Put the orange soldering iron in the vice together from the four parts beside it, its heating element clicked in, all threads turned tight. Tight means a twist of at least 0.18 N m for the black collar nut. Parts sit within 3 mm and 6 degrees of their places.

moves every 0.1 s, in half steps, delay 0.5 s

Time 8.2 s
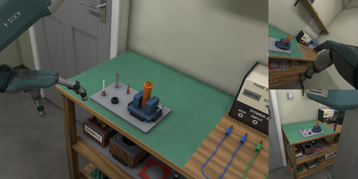C536 R463603370545588513587453516096t515488623i521606624m504606625e477507369

hold
Rm500498500
Ri498500500m500481499
Ri496500500m500456485
Ri495500500m501445462
Rm502460457
Ri498500500m502483469
Rm501496487
Rm500499494
Rt500501500i500499500m500500496
R503504511501496502500t500512501i500489501
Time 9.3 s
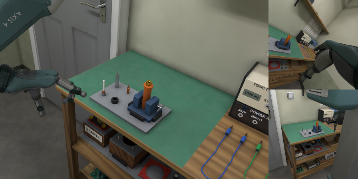C536 R463603370545588513587453516076t515488623i517605624m505552599e477507369

R507508531499488504500t500514501i500487501
R513514557496480507500t500514501i500485501m500500499
R517522578494472508500t500513500i500486500
R519526592495470510500t500513500i500487500
R519526599493470512500t500513500i500488500
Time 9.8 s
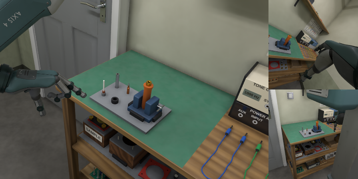C536 R463603370545588513587454516070t515489623i516604624m506544575e477507369

R520526601493472512500t500511500i500488500
R520526603493474511500t500509500i500488500
R520526603493476511500t500509500i500489500
R520526603491478511500t500509500i499495500
R520526603490480509500t500503500i499499500
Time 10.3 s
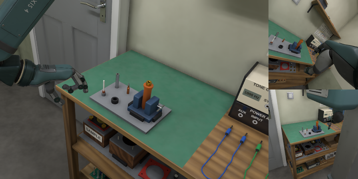C536 R467609388535592519585461536036t515511624i516580625m506544574e473500384

R520526603490480509500t501509498i501489497m500500499
R518526601490482509500t500504500i500497500m500500501
R518526603490484509500t500510498i501491498m500500499
R518528603490486509500t499498501i499503501m500500501
R518528601490486509500t499498501i499504501
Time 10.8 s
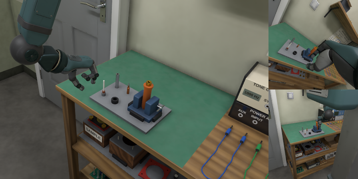C536 R473616415521596518577472557014t515526625i515566626m506544574e463490401

R518536595492488507500t500497501i499505501
R517544585492490507500
R510546562493492504500
R503542532
R501530510
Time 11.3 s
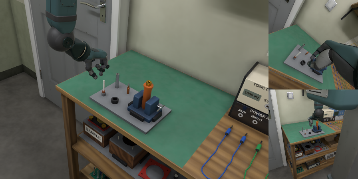C536 R478624441511599512569484570005t515532624i516560625m506544574e455488410

R501512502
hold
R500498500500500500500
R500500500
hold
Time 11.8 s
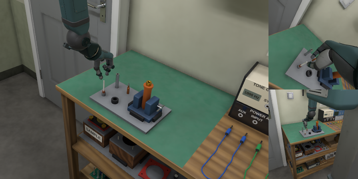C536 R481635457506600506565492576008t515530624i515563625m506544575e450498415

hold
R499512498
R499530498
R499546498
R500554500
R498552501
R498546501
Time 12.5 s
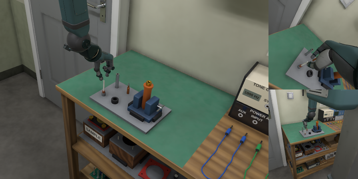C536 R481636457506600507565491576008t515530624i515563625m506544575e450500415

R500530500
hold
hold
Rt500502500i500499500
R500500500t500506500i501496500
